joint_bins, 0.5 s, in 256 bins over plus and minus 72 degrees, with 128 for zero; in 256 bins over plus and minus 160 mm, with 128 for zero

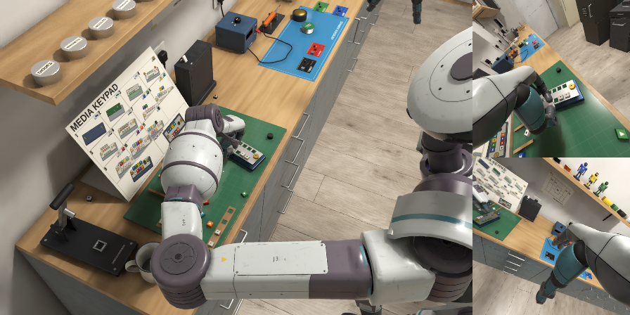R joints 102 132 -47 130 112 -70 12, 327 -561 405, 0 0 -100, 100 -9 0, 119, tips 21 -14 152, 30 130 154, 6 130 155. L joints 109 29 -89 100 99 -55 -29, 653 -107 72, 1 0 -100, 7 100 1, 2, tips 24 -40 134, 27 -70 136, 9 -55 81. Torso joints 439. Camera 262 696 1097, 27 -58 -77, -90 -43 1

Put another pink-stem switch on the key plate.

128 128 128 128 128 128 128 255 128 128 128 128 128 128 128 128 128 126 122 128 122 133 124 113 0 128 128 128 128 128 128 128 128 128 127
